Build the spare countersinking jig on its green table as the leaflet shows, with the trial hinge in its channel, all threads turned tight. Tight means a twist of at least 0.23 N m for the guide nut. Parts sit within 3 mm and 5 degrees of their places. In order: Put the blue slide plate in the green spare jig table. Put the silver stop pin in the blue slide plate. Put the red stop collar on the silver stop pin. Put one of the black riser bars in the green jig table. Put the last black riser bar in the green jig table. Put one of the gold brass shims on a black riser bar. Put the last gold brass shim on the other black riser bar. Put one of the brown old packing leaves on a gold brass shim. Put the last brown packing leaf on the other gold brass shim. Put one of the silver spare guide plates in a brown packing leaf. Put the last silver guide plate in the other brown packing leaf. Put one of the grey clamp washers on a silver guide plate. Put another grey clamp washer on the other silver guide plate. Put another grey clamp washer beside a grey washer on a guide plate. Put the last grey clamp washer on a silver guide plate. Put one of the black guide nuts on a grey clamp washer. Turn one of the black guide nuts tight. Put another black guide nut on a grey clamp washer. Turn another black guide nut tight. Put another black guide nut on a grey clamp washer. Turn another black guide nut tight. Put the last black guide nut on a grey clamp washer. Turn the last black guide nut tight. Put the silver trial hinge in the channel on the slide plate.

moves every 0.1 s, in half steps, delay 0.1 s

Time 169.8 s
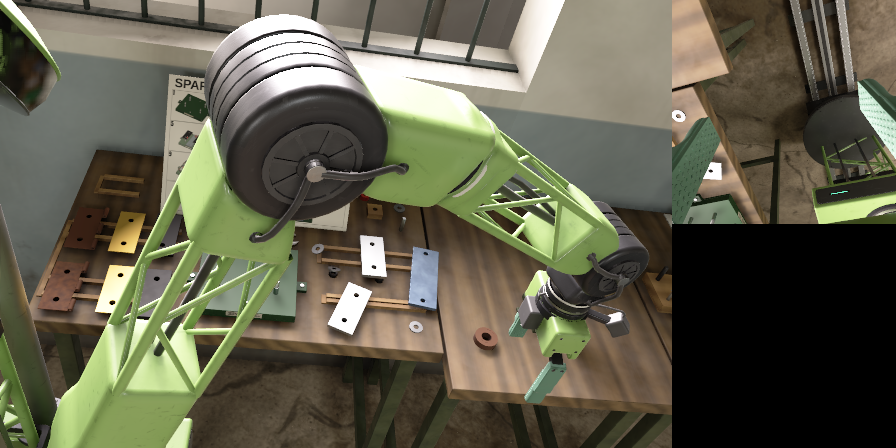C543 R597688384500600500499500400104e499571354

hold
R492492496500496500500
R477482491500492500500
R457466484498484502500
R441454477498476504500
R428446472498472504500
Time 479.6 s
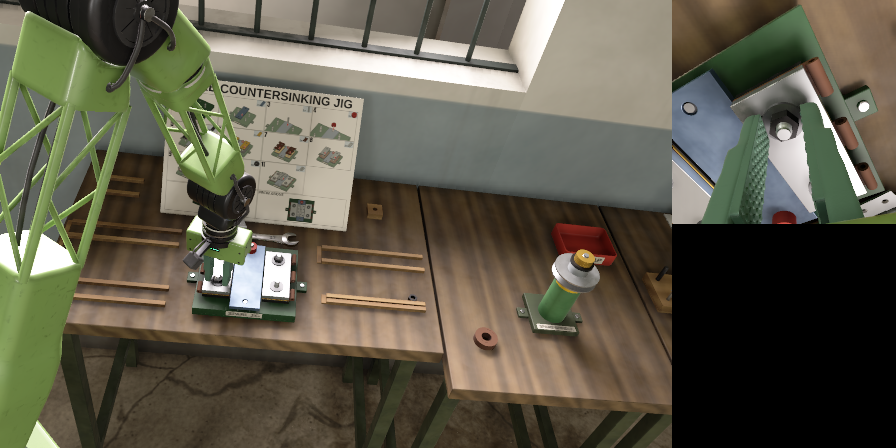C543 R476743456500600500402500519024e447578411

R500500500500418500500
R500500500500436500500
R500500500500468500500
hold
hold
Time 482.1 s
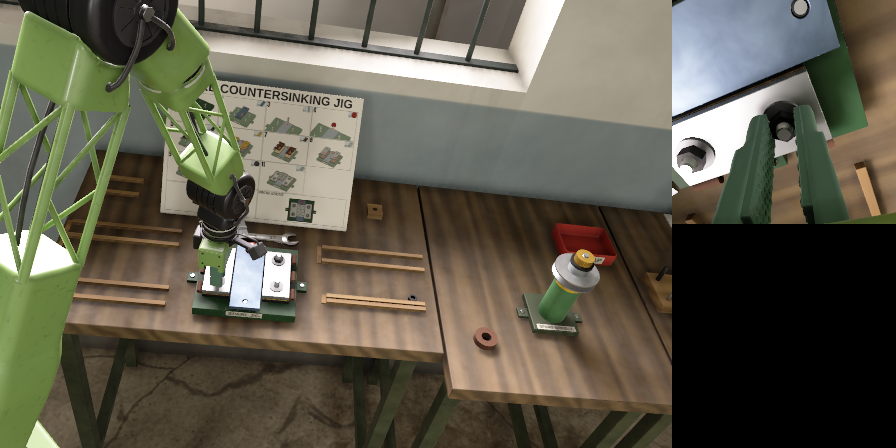C543 R476743456500600500486500401016e447578411

hold
hold
hold
hold
R500502500
R500504500
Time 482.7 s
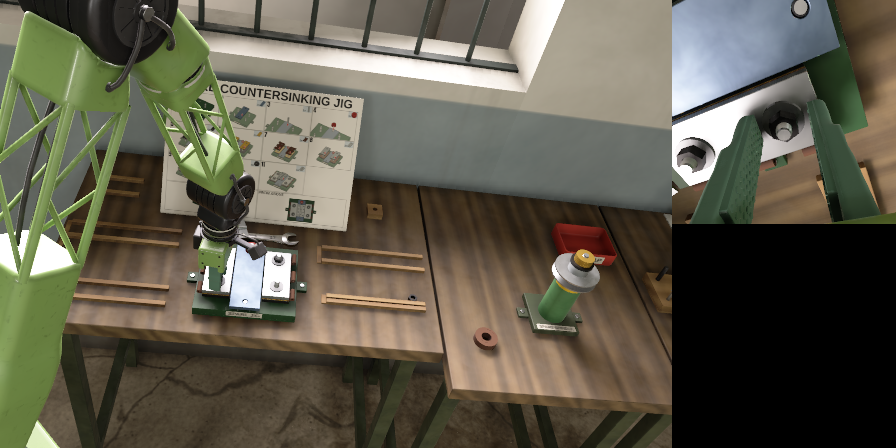C543 R476743456500600500486500401033e447578411

R500506500
hold
hold
R500504500500500500481
hold
hold
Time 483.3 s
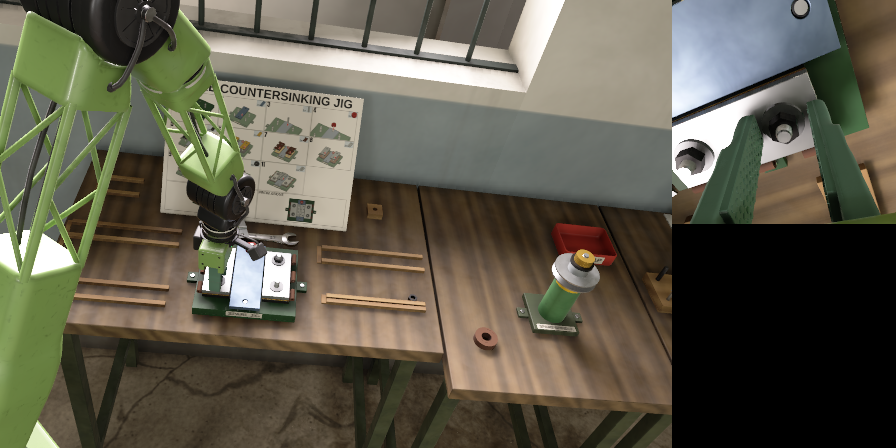C543 R476744456500600500486500401031e447578412

hold
hold
hold
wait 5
R498502502
hold
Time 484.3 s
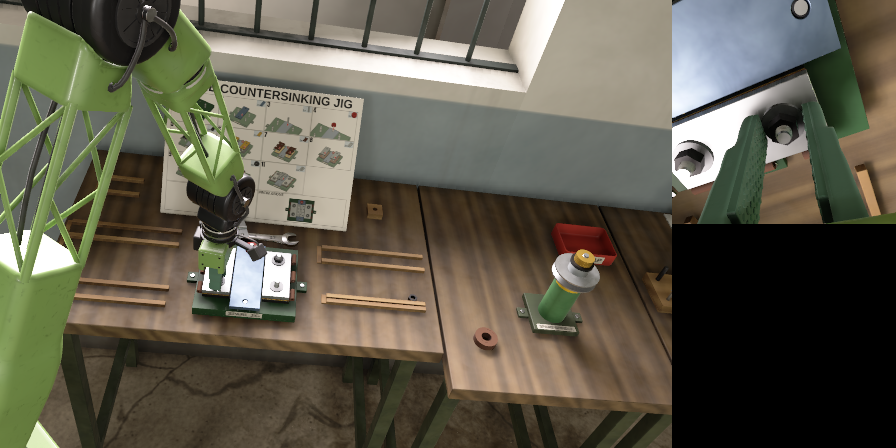C543 R476744456500600500486500401026e447578412

R498502500
R500502500500500502500
hold
R500502500
hold
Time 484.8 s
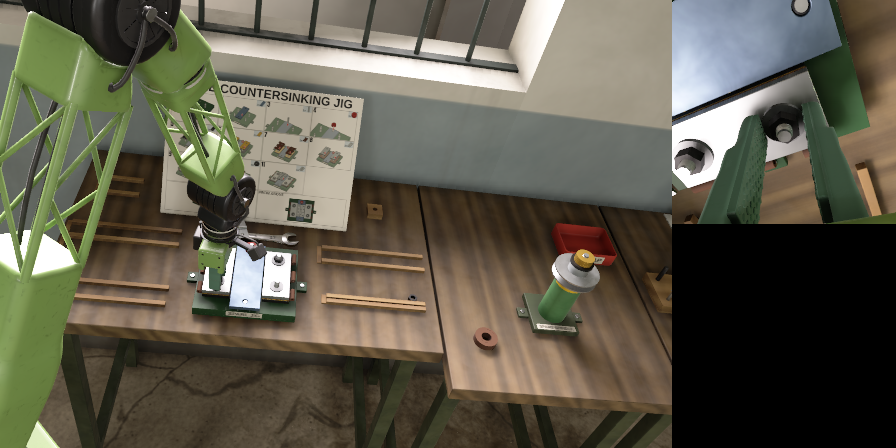C543 R475744456499600500486500401026e447578412

hold
hold
hold
R500502498
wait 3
R502502500500500500510
R502502500500500500504
R500502500
R500500502
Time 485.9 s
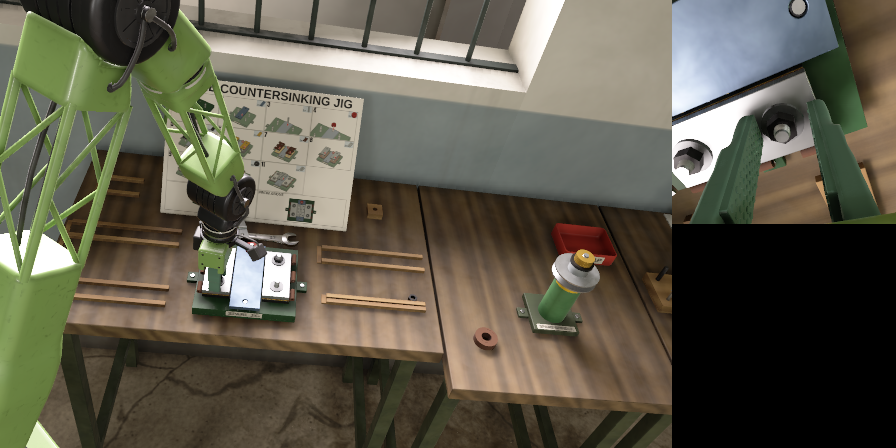C543 R476744456500600500486500401036e447578411

R500494502
hold
R500498502500500498500
hold
R500498500
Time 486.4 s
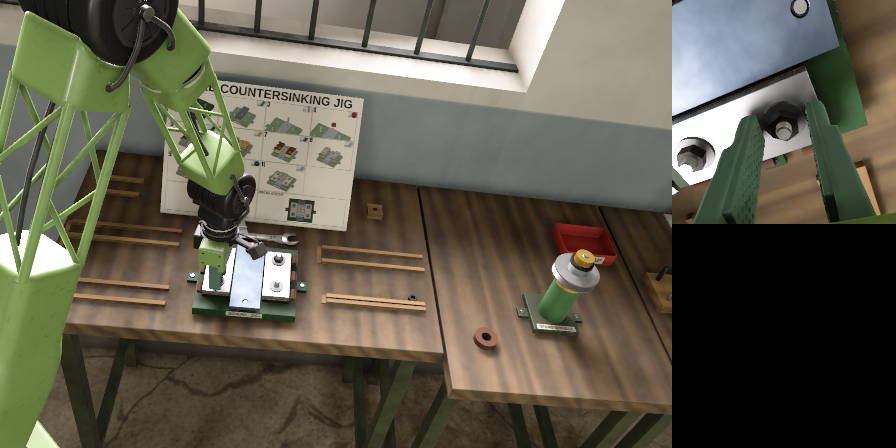C543 R476743456500600500486500401031e447578411

R502498500500500500469
R500500500
hold
hold
hold
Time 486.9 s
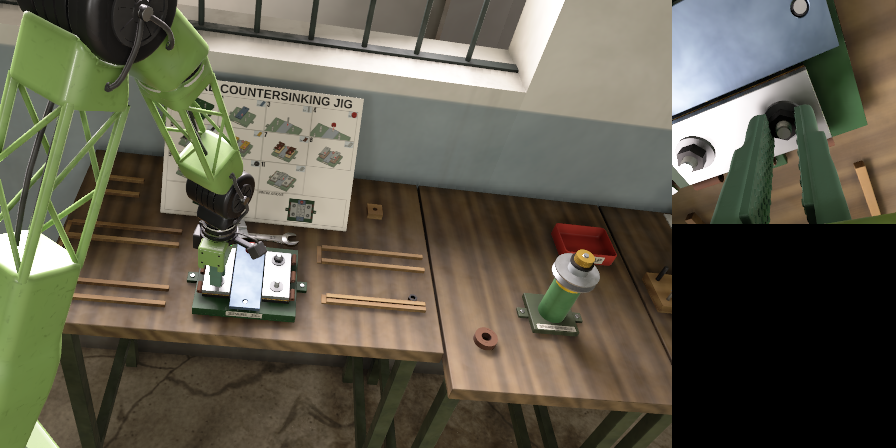C543 R476743456500600500486500401016e446577411

hold
R500500500500506500500
R500500500500532500500
R500500500500562500500
R500500500500576500500
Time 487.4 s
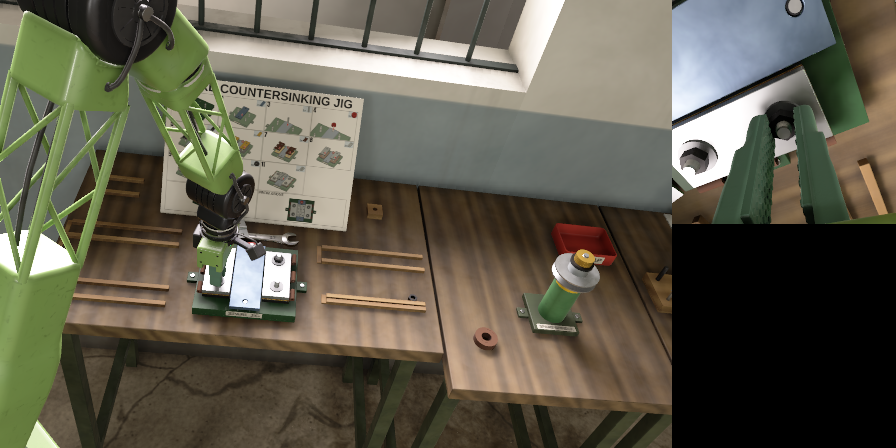C543 R476743456500600500476500403016e446577411

R500500500502578500500
R500500500502578500500
R500500500500578500500
R500500500500580500500
R500500500500578500500
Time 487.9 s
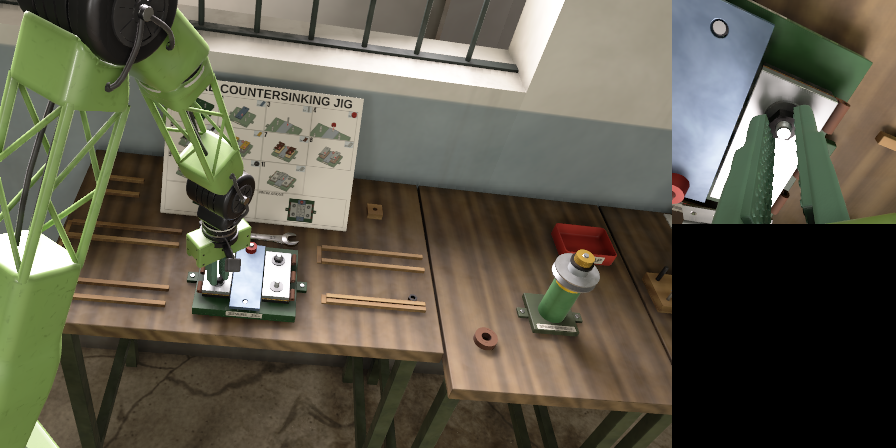C543 R476743456500600500418500442016e447577411

R500500500500566500500
R500500500500554500500
R500500500500548500500
R500500500500548500500
R500500500500548500500
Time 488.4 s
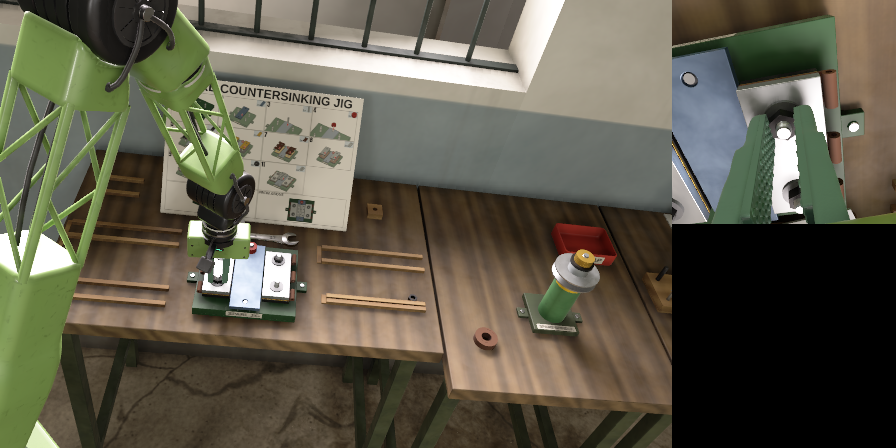C543 R476743456500600500400500496016e447578411

R500500500500546500500
R500500500500530500500
hold
R500500500500506500500
hold
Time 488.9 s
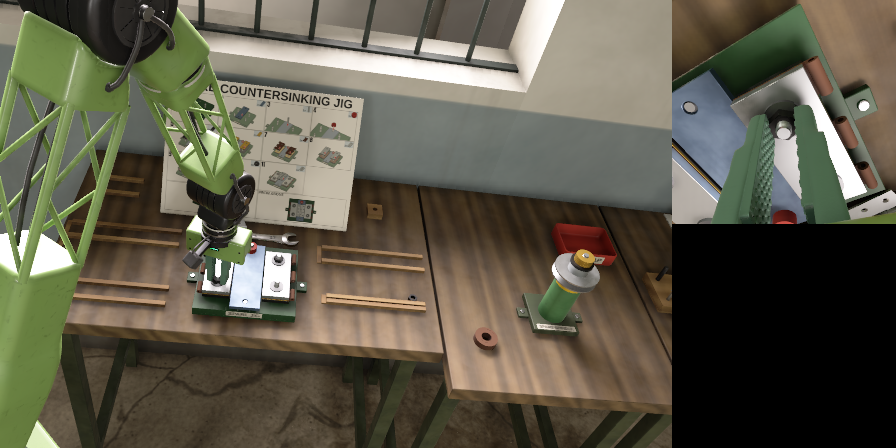C543 R476743456500600500403500524016e447578411

hold
R500500500500504500510
R500500500500504500508
hold
hold
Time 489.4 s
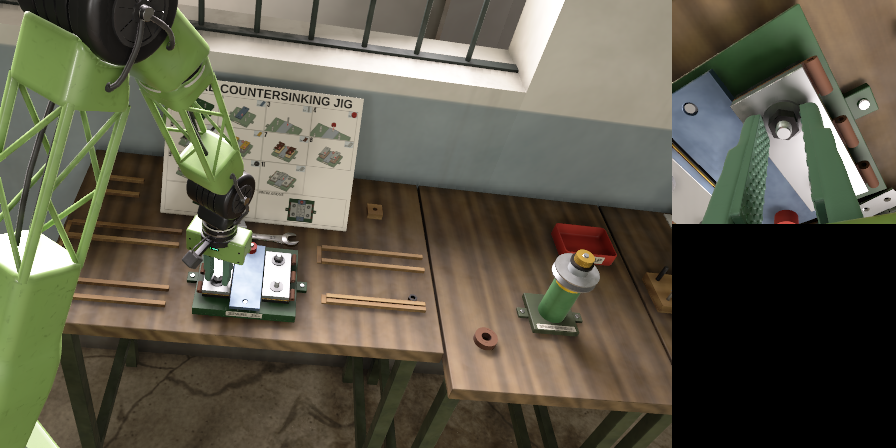C543 R476743456500600500403500526026e447578411

R500496500500500500500
R502482500
R510466499500498500500
R534464500500484500500
R558474503500464500500
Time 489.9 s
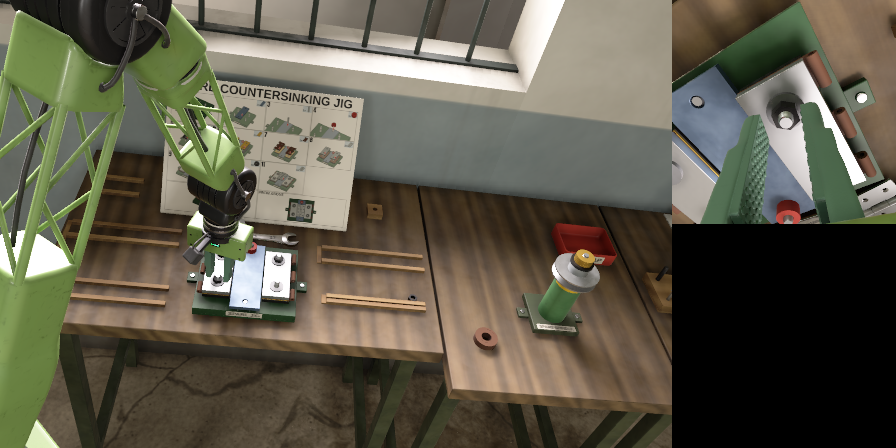C543 R477739456500600500403500526024e445576408

R570486504500448500500
R570492502500436500500
R572496504500430500500
R574500504500428500500
R576500504500428498500
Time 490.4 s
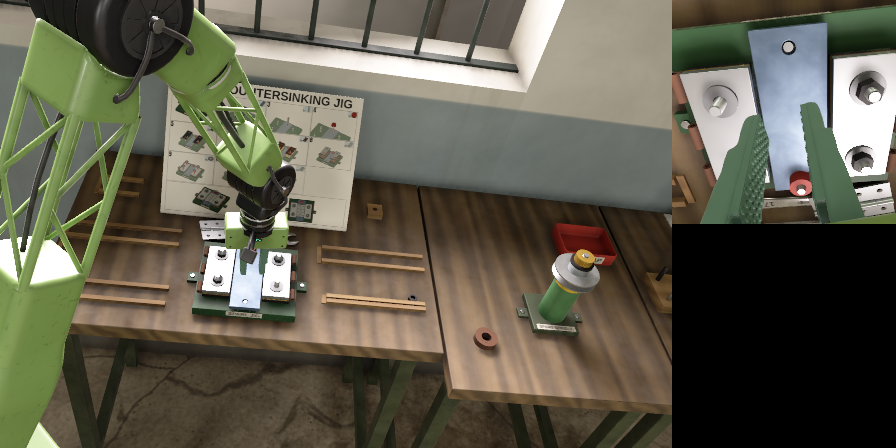C543 R494735457500600500403500477024e453577405

R576500502500428498500
R576500502500428500500
R576500504500428500500
R576500504500428498500
R576502504500428498500
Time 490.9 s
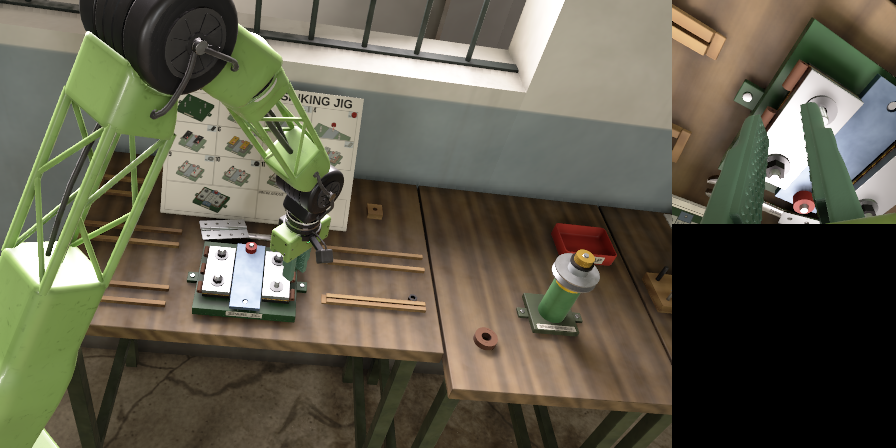C543 R514735458499600500438500422024e464581407

R576500504500428500500
R578500503500426500500
R578500503500424498500
R578500503500424498500
R578500503500424500500
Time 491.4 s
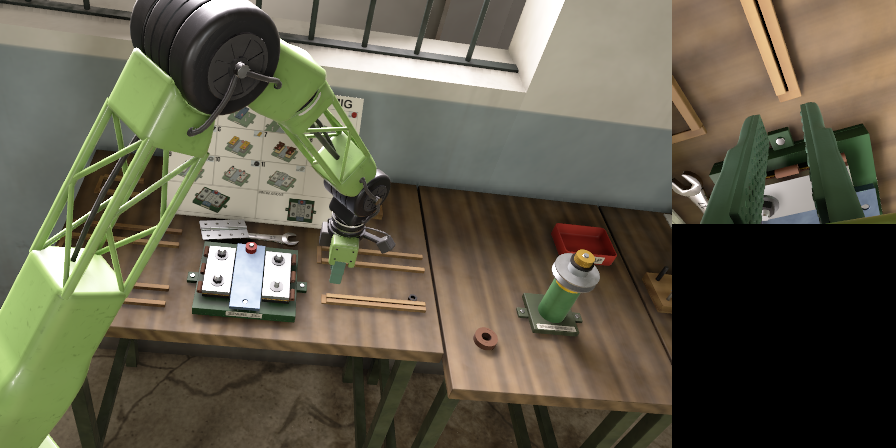C543 R535735460500600500501500400024e476587408

R580502503500426500500
R580502503500426500500
R580500503500424498500
R578500503500424498500
R574500504500424500500
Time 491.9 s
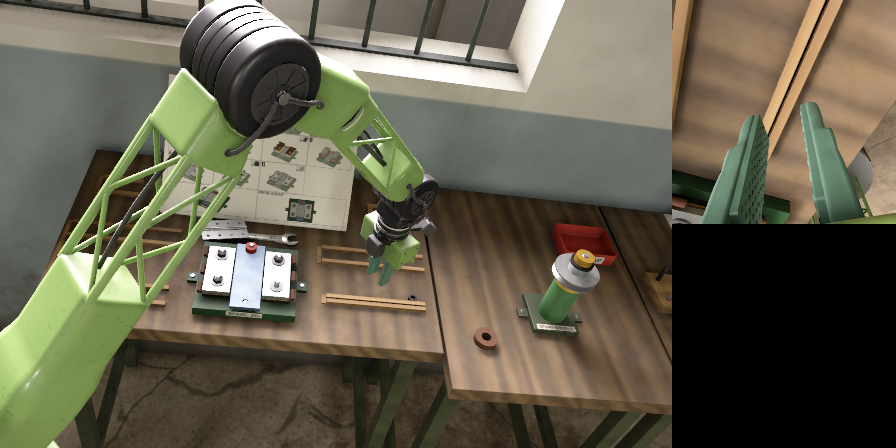C543 R556735461500600500565500424024e488594409

R570500502500424500500
R564500502502422498500
R552500503502428498500
R538502502500444500500
R524500503500464500500
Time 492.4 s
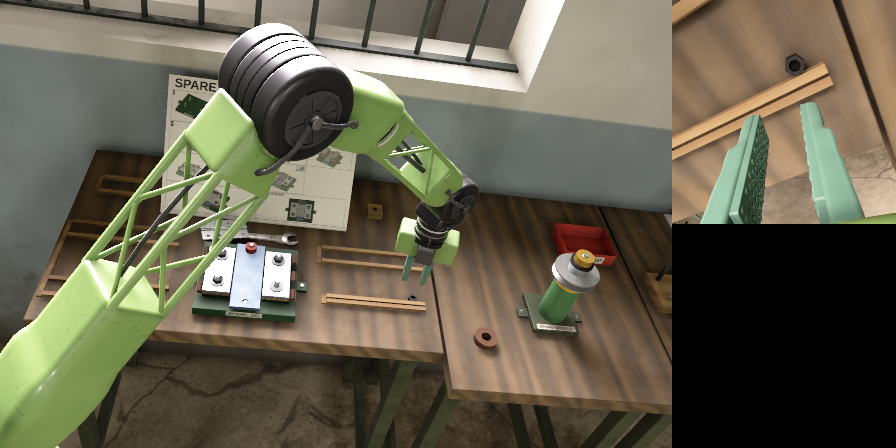C543 R574735462500600500599500484024e498601410

R510500501500484498500
hold
hold
hold
R500518506500500500503
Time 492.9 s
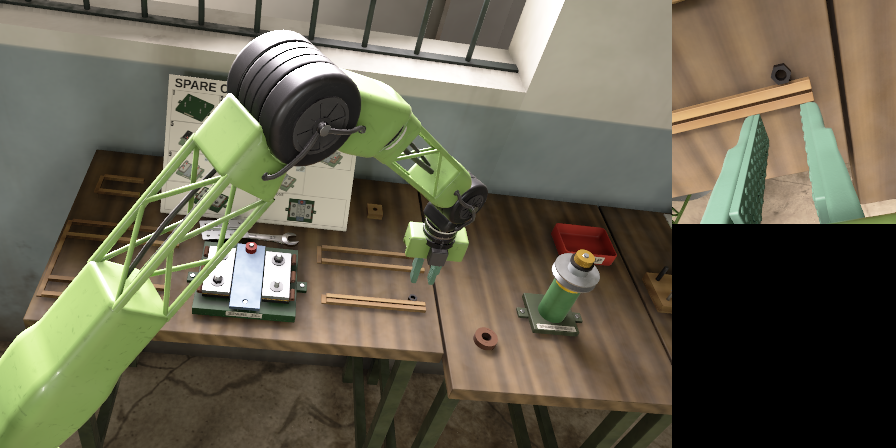C543 R577735462500600500600500500024e500602411

R501538512
R501560516
R499566516
R499560512
R500546506
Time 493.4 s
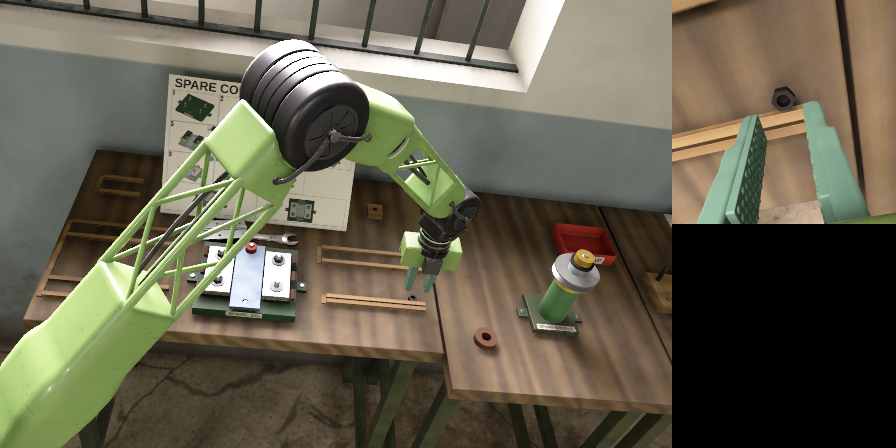C543 R577746465500600500600500500027e504608415

R500528500
R500518500
R500508500
R500504500
hold
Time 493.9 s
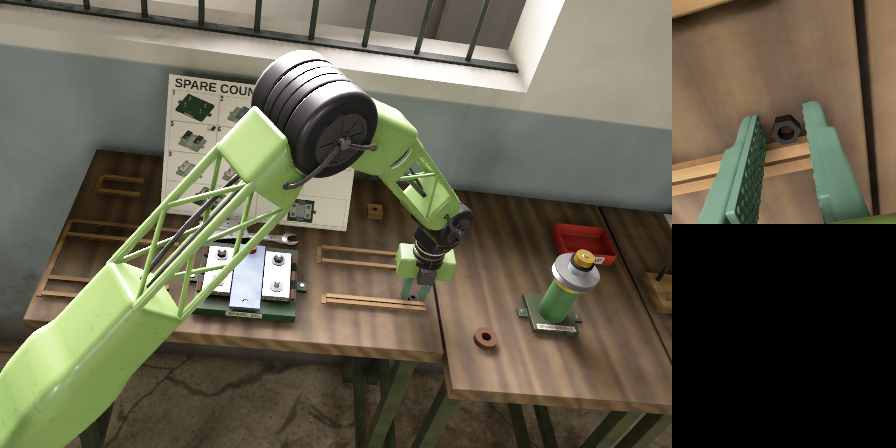C543 R577754466500600500600500500027e507611418

hold
R500500500500500502479
hold
R500500500500500500500
hold
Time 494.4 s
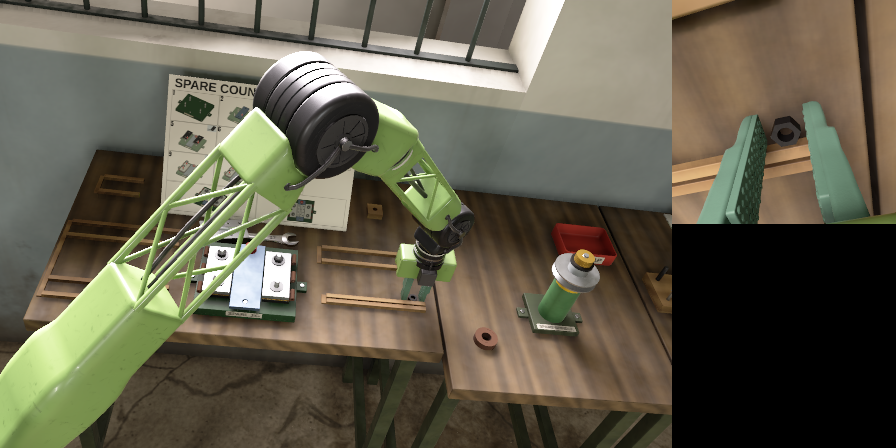C543 R577754466499600500600501500027e508612418

hold
hold
hold
hold
R500498500
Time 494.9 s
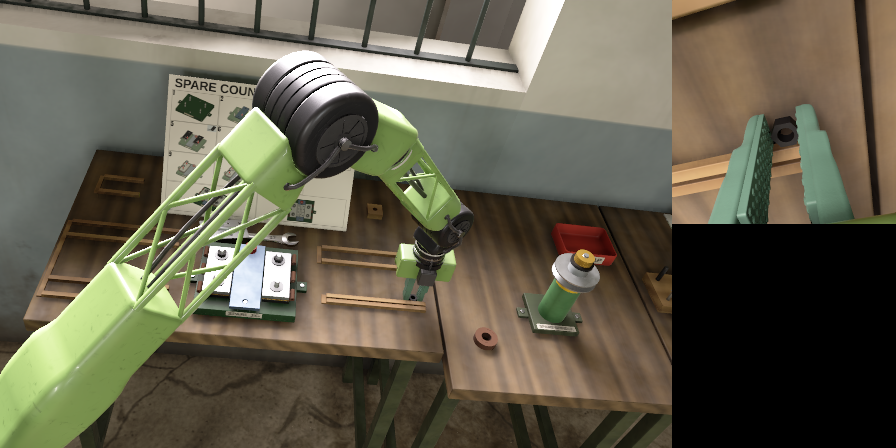C543 R577754466500600500600500500018e508612418

R500482500
R500462500
R500436498
R496422498500498500500
R472422498500484500500
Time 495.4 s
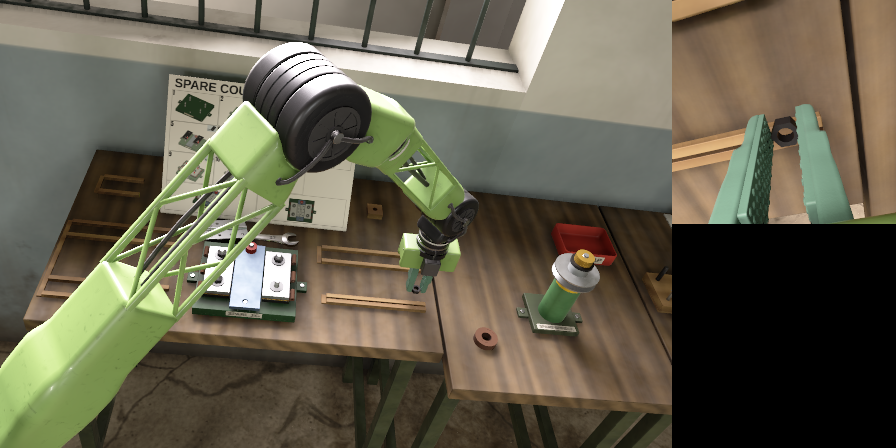C543 R577744466500600500600500500018e505608416

R444436495500464500500
R419464491500442500500
R405488487500426500500
R399500490498418502500
R399498488498418502500
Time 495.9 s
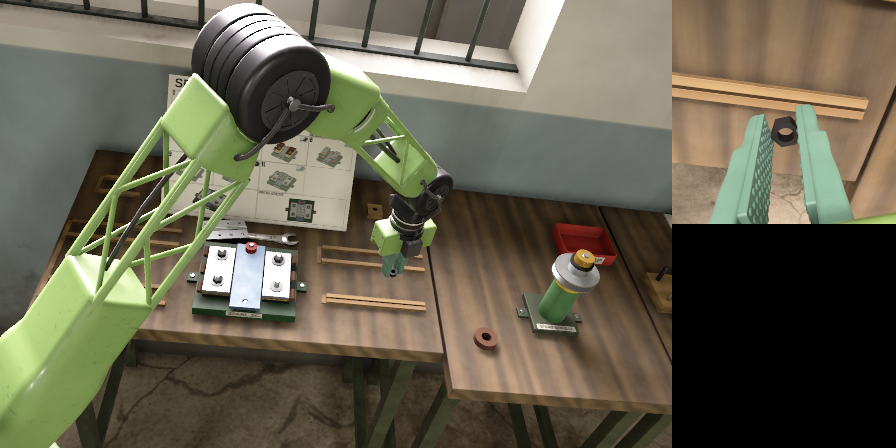C543 R558733463500600501589499546018e490595410

R397498488500418502500
R397500488500418500500
R399500488500416500500
R399500488500416502500
R397498488500418502500
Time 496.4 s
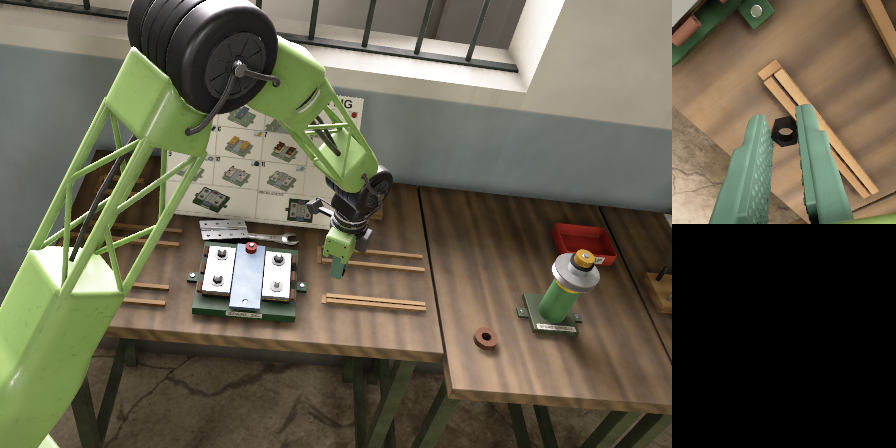C543 R531733460500600500531500595018e474586408

R399498488500418500500
R407500489500418500500
R419500491500420502500
R442500493500434502500
R462498494500452502500
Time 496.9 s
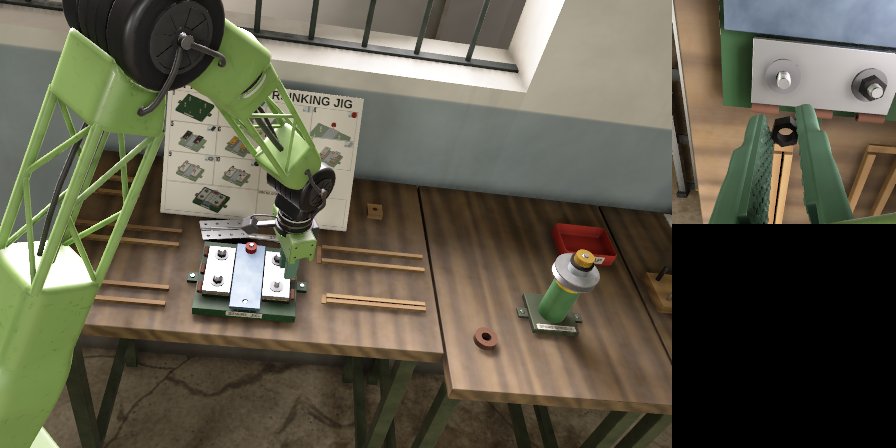C543 R507733457500600500458500591018e460579405

R482500497500474500500
hold
hold
hold
hold
R500514500
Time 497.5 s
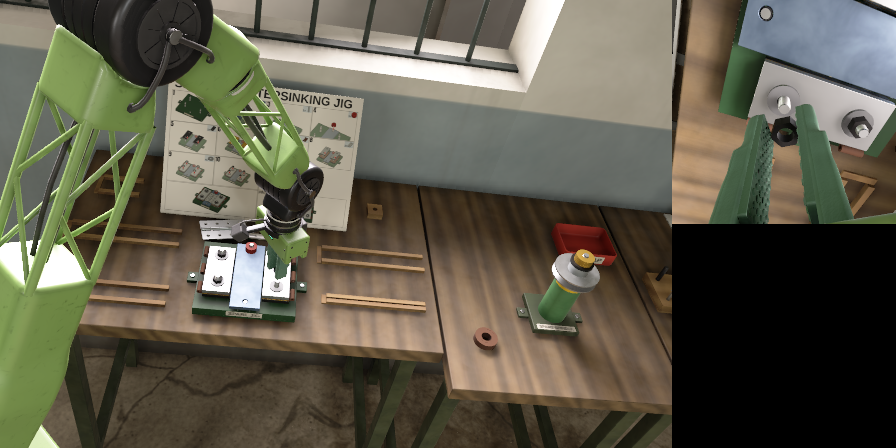C543 R504733456500600500444500583018e457578404

R500526500
R502530500
R500526498
R500520500
R500514500
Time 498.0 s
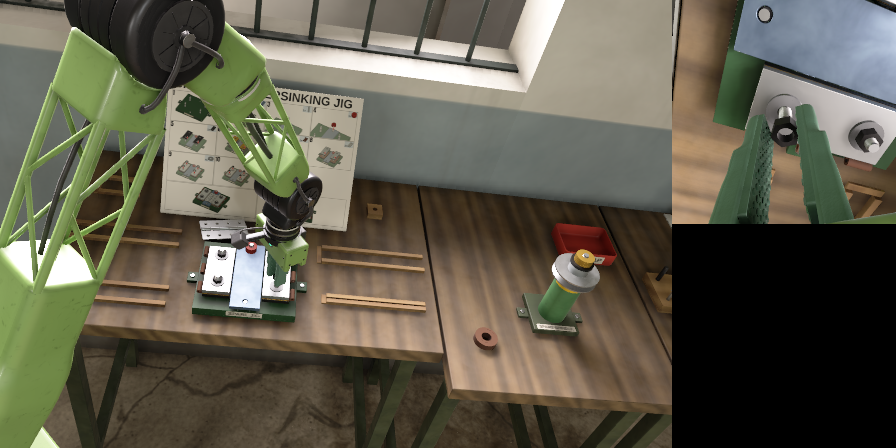C543 R504739456500600500444500583018e460580407

R500510500
R500510500
R500510500
R500510500
hold
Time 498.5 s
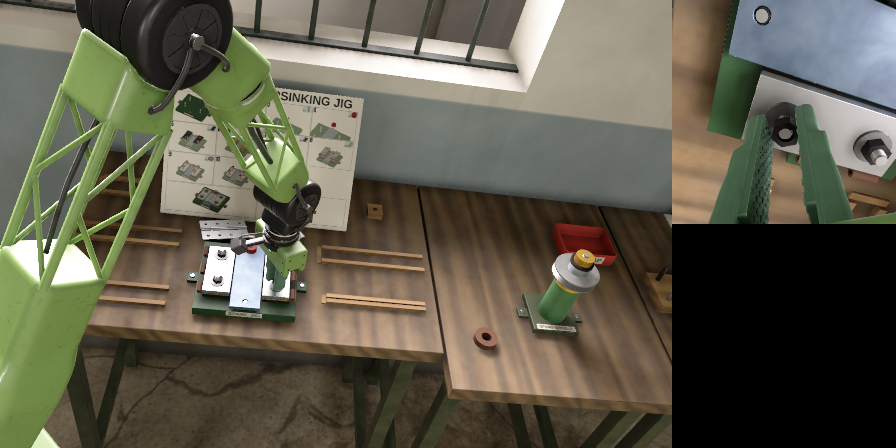C543 R504742456500600500444500583018e462581409

hold
R500506500500500500510
R500506500500500500506
hold
hold
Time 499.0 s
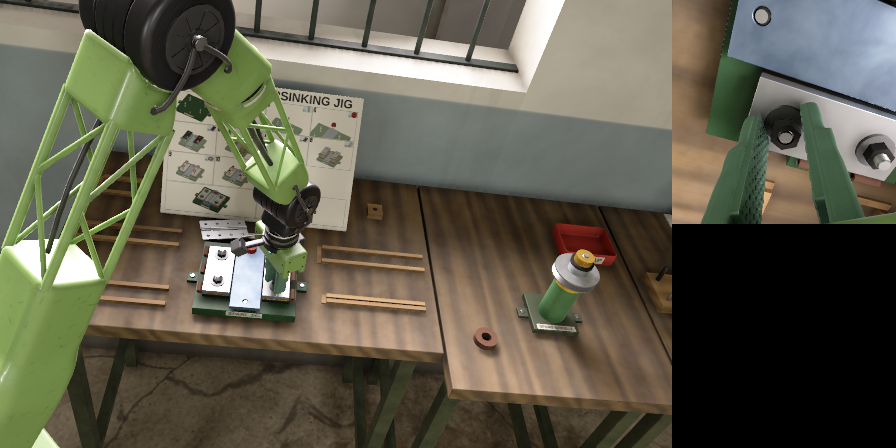C543 R504743456500600500444500583024e462582410

R500496500500516500500
R502496502500544500500
R504496504500564500500
R504496504500572500500
R504496502500558500500
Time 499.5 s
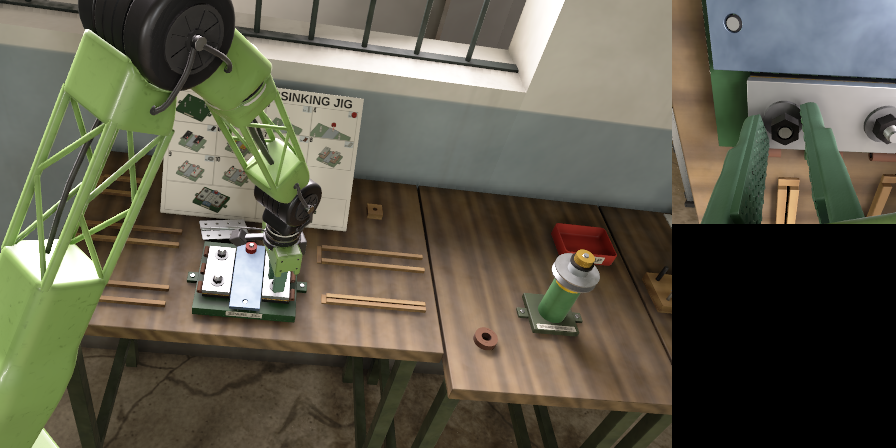C543 R504742456500600500475500597024e462582409

R502498500500528500500
hold
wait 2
R500500500500500500476
hold
hold
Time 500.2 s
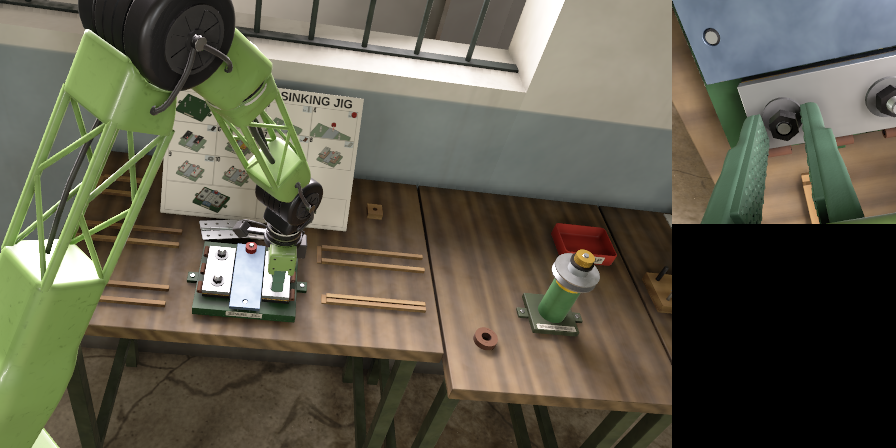C543 R505742456500600500495500600024e462582409

hold
hold
hold
R500500500500518500500
R500500500500550500500
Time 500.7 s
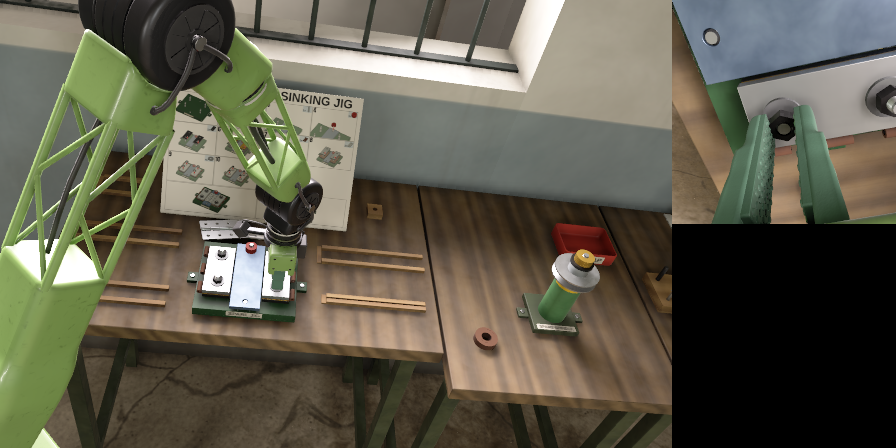C543 R505742457500600500495500600016e462582409

R500502500500572500500
R500502500500580500500
R500502500500580500500
R500502500500580500500
R500502500500580500500
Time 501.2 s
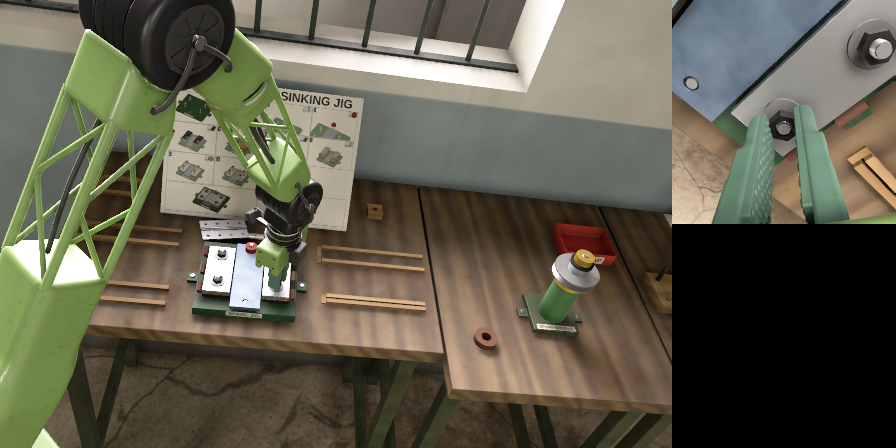C543 R505742457500600500553500585016e462582409

R500502500500582500500
R500502500500582500500
R500502500500580500500
R500502500500580500500
R500502500500580500500
